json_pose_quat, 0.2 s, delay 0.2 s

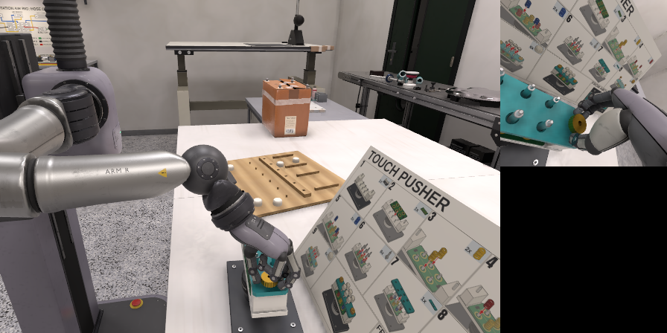R 411 -458 863, 1 0 -100, 87 -48 1, 23, tips 6 22 104, 22 55 104, 7 60 105, -8 36 47. Base. Camera 300 -837 1220, 18 90 -39, 98 -19 2
{"arm": {"position": [0.411, -0.458, 0.863], "rotation": [0.001, 0.861, 0.508, 0.006], "gripper": 0.023, "thumb": [0.006, 0.022, 0.104], "index": [0.022, 0.055, 0.104], "middle": [0.007, 0.060, 0.105], "ring": [-0.008, 0.036, 0.047]}, "base": [0.000, 0.000, 0.000]}

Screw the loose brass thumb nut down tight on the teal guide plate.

{"arm": {"position": [0.410, -0.458, 0.863], "rotation": [0.000, 0.862, 0.508, 0.004], "gripper": 0.033, "thumb": [0.011, 0.017, 0.104], "index": [0.020, 0.062, 0.105], "middle": [0.005, 0.062, 0.105], "ring": [-0.008, 0.034, 0.054]}}
